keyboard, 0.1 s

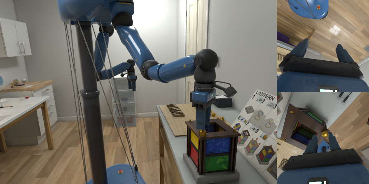R 218 279 616, 0 100 0, -63 0 -78, 38. L -73 364 1610, 0 100 0, -36 0 93, 94. Base. Camera 512, -1 24 97, 100 5 0

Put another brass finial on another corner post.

R> d10 w16 k1 q3 l1 z8
